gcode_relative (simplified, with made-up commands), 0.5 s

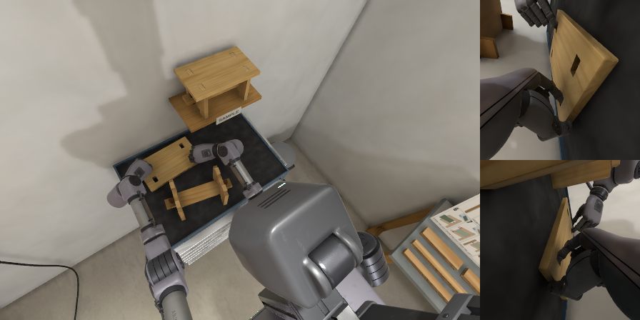R 699 -123 20, 68 5 -73, 5 99 11, 17, tips 15 25 124, 23 70 125, 5 44 74, -11 40 66, -27 38 59. L 764 120 20, 68 4 -73, -17 98 -11, 17, tips 15 -24 124, 22 -69 125, 5 -44 74, -11 -40 66, -27 -38 59. Base. Camera 211 99 1001, 32 -35 -88, -57 -81 11

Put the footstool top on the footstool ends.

T1 G91 G1 X-0.7 Y0.2 Z-0.1 A0.0 B0.0 C0.0 S0.0
T1 M100 (thumb) 2.9 31.1 -12.8
T1 M100 (index) -3.1 -32.1 -13.8
T1 M100 (middle) 0.0 0.3 -5.2
T1 M100 (ring) 0.0 0.0 -5.4
T1 M100 (little) 0.1 0.0 -3.5
T2 G91 G1 X0.0 Y0.0 Z0.0 A0.0 B0.0 C0.0 S0.0
T2 M100 (thumb) 3.6 -29.6 -11.9
T2 M100 (index) -1.7 27.3 -12.9
T2 M100 (middle) 0.0 -0.1 -5.9
T2 M100 (ring) 0.0 0.0 -5.0
T2 M100 (little) 0.3 0.4 -4.0
